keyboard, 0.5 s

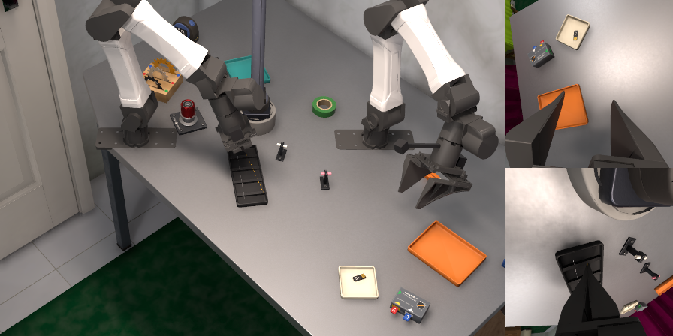R 18 1377 1298, 36 92 -18, 92 -30 26, 0. L 383 1299 1089, -27 86 -44, -31 35 88, 75. Camera 1410, 2 74 67, 100 -3 0

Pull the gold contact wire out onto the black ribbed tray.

R> a3 f7 s3 e3 z15
